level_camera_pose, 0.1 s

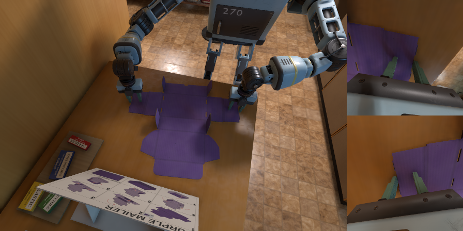R -188 769 631, 8 100 -1, 100 -8 -2, 41. L 304 769 578, -8 100 1, 98 8 -19, 41. Base. Camera 1544, 1 82 57, 100 -1 0
R453692408508600499600492498041 L576692395492600501598508481041 B500500500

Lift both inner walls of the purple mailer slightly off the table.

R454692408510599495599490499040 L575692395490599498598510481040
